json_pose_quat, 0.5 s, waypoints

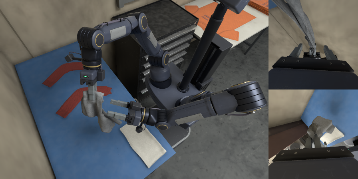R 571 -29 1286, 33 38 -87, -58 -64 -50, 8. L 524 33 1239, 73 -65 20, 50 71 49, 76. Base. Camera 625 331 1836, -32 -45 -83, -84 55 2
{"right": {"position": [0.571, -0.029, 1.286], "rotation": [0.243, -0.902, 0.346, -0.090], "gripper": 0.008}, "left": {"position": [0.524, 0.033, 1.239], "rotation": [0.772, 0.371, 0.511, -0.080], "gripper": 0.076}, "base": [0.000, 0.000, 0.000]}

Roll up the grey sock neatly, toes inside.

{"right": {"position": [0.572, -0.029, 1.285]}}
